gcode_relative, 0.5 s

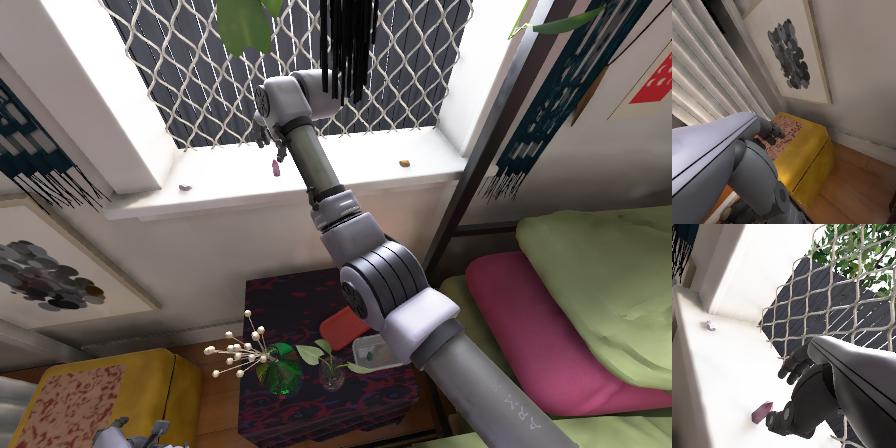R 794 -85 1078, 22 10 -97, 89 39 24, 45, tips 14 17 125, 23 77 126, 5 78 125, -11 40 66, -27 38 60. L 402 325 736, 16 -8 -98, -62 -79 -3, 96, tips 15 16 121, 26 -109 123, 5 -110 124, -16 -109 120, -41 -106 100. Base. Head -21 49. Camera 233 -29 1435, 61 -24 -75, -36 -93 0

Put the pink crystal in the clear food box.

T1 G91 G1 X1.4 Y0.6 Z-2.1 A0.0 B0.0 C0.0 S45.6
T2 G91 G1 X0.0 Y0.0 Z0.0 A0.0 B0.0 C0.0 S95.5
